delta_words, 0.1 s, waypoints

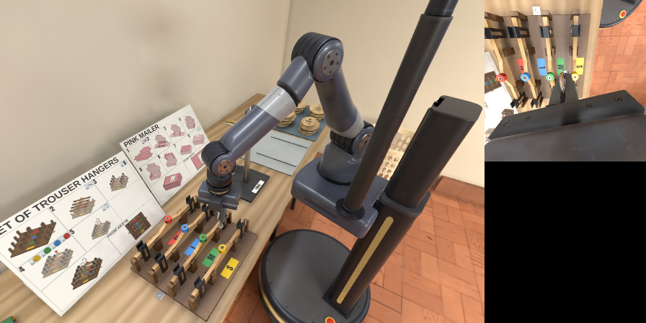R -46 581 481, 0 100 0, 97 0 -24, 5. Base. Camera 776, 2 60 80, 100 -4 0

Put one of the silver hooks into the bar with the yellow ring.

R right 7 down 13 near 38 tipaway 0 close 5 B500499500
